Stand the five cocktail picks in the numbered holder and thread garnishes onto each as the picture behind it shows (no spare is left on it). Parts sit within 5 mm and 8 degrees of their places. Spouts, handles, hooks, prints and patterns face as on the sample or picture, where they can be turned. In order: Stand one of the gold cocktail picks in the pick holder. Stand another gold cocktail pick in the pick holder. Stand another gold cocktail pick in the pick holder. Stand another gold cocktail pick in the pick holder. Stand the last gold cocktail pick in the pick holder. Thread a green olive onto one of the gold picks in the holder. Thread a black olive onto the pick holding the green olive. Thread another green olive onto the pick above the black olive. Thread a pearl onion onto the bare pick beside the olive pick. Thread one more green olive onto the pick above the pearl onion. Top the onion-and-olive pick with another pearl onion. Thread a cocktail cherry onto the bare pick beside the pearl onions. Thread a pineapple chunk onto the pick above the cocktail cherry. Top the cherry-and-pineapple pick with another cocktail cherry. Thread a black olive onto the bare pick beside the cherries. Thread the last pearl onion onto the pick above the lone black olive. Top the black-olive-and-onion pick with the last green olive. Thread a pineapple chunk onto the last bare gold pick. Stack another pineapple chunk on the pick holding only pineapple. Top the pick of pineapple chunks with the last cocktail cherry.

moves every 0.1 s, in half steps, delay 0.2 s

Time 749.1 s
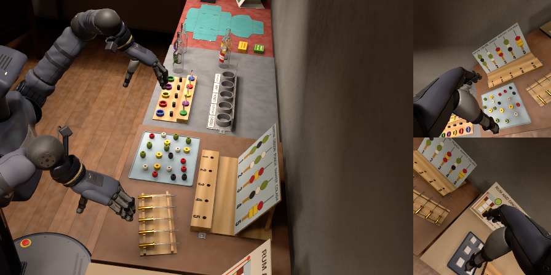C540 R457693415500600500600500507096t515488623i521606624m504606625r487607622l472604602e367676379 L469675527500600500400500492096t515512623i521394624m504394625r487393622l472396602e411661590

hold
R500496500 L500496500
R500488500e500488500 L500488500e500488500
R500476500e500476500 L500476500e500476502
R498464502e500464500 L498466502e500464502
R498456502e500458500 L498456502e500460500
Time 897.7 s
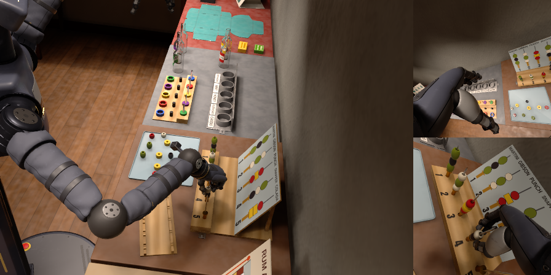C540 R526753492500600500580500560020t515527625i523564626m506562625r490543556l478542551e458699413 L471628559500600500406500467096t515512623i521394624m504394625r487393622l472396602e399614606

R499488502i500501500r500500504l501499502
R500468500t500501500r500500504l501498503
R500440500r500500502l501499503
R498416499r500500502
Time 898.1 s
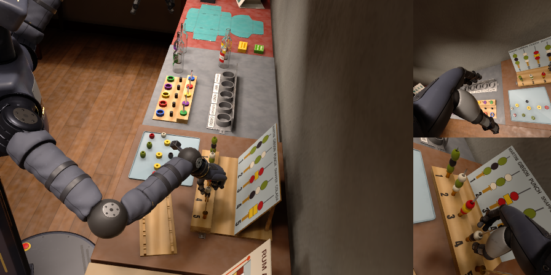C540 R526751492500600500580500560033t515523625i523571625m506570625r490541562l479540556e458699413 L471628559500600500406500467096t515512623i521394624m504394625r487393622l472396602e399614606

R486420512i500499500m500499500r500500502l500500502
R463446535500502500500r500499501
R442482556r500499501e512496516
R433510565499502502500r500499501l500500501
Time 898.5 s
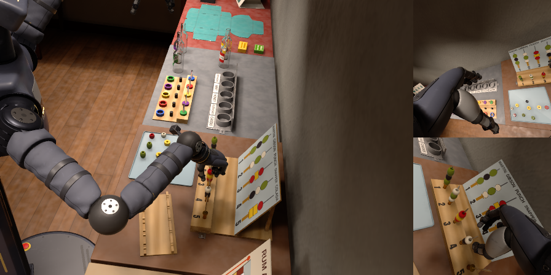C540 R524736494501600500580499560032t515523625i523570626m506570625r490541565l479539559e460695412 L471628559500600500406500467096t515512623i521394624m504394625r487393622l472396602e399614606

R429526569499502502500
R428532568500504500500
R428534566
R430536567500502500500
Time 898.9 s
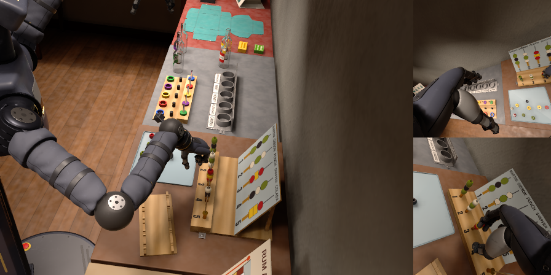C540 R509738508500600500581500558031t515523625i523570625m506570625r490540566l479539560e462696417 L471628559500600500406500467096t515512623i521394624m504394625r487393622l472396602e399614606

R430538567499502502500
R430536567500504500500e512534558
R428536566
R430534567500502500500
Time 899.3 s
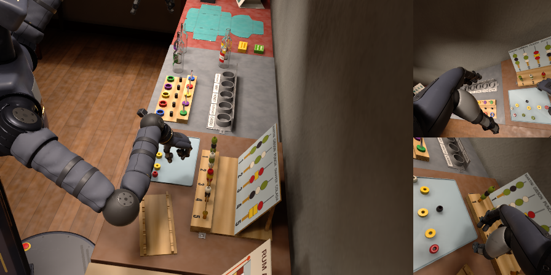C540 R494746522500600500583500556031t515523625i523570625m506570625r490540566l479539560e464704426 L471628559500600500406500467096t515512623i521394624m504394625r487393622l472396602e399614606

R430536567500502500500
R430536567500504500500
R431536565
R436534562500502500500e491530572
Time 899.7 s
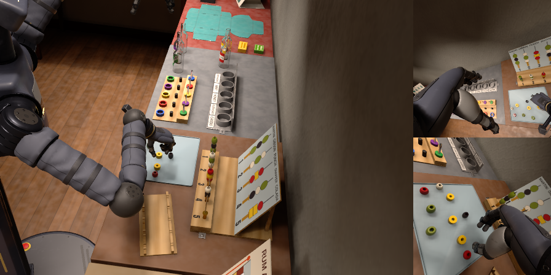C540 R481752535500600500584500555031t515523625i523570625m506570625r490540566l479539560e465712440 L471628559500600500406500467096t515512623i521394624m504394625r487393622l472396602e399614606

R442530554500502500500
R456522541500502500500
R472514525
hold
